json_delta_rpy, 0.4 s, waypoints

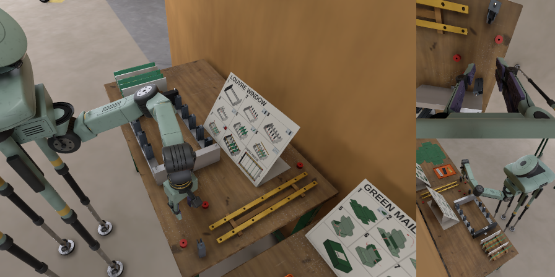R 506 -465 144, -1 1 -100, -98 -21 1, 42. Base. Camera 390 -849 871, 32 61 -72, 88 -47 0

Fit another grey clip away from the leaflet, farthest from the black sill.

{"arm": {"position": {"x": 4.1, "y": -110.9, "z": -14.4}, "rotation": {"roll": -0.4, "pitch": -0.5, "yaw": -19.1}}, "base": {"forward": 0.2, "left": -0.1, "turn_left": 0.0}}
